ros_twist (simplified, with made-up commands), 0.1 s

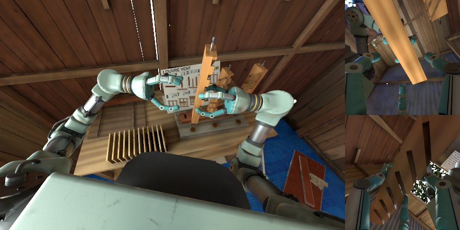R 406 -41 382, 0 100 -2, -100 0 -5, 71, tips 0 -44 150, 35 26 149, -34 26 148. L 400 46 412, 0 -100 0, 100 0 -1, 106, tips 0 61 147, 53 -30 147, -53 -30 147. Base. Camera 100 13 668, 60 10 -80, 16 -99 0

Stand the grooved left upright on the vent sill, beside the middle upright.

right_twist: {linear: {x: -0.003, y: 0.002, z: -0.012}, angular: {x: 0.00, y: 0.00, z: 0.00}}
right_gripper: {position: 0.056}
right_thumb: {thumb_x: 0.000, thumb_y: 0.000, thumb_z: 0.000}
right_index: {index_x: 0.000, index_y: 0.000, index_z: 0.000}
right_middle: {middle_x: 0.000, middle_y: 0.000, middle_z: 0.000}
left_twist: {linear: {x: 0.000, y: 0.000, z: 0.000}, angular: {x: 0.00, y: 0.00, z: 0.00}}
left_gripper: {position: 0.106}
left_thumb: {thumb_x: 0.000, thumb_y: 0.000, thumb_z: 0.000}
left_index: {index_x: 0.000, index_y: 0.000, index_z: 0.000}
left_middle: {middle_x: 0.000, middle_y: 0.000, middle_z: 0.000}
cmd_vel: {linear: {x: 0.000, y: 0.000}, angular: {z: 0.00}}
